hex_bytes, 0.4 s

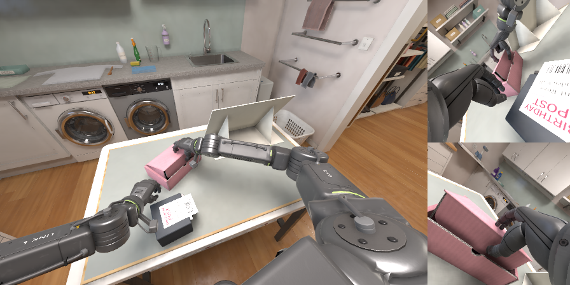R -142 494 469, -31 92 22, -76 -38 53, 45, tips 13 10 104, 20 67 105, 6 68 105, -8 35 51, -18 34 46. L -197 492 280, 3 93 37, -9 37 -92, 5, tips 12 -30 104, 18 -48 105, 3 -48 105, -10 -48 102, -23 -50 91. Base. Head -28 42. Camera 1404, 0 67 74, 100 0 0

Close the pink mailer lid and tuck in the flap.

7F97C17F8A9E7E97F99E17FD7B380D80D8168058018117FE8018018027FC801805800800800800800800F21800800800800800800800800800800800800800800800800800800800800
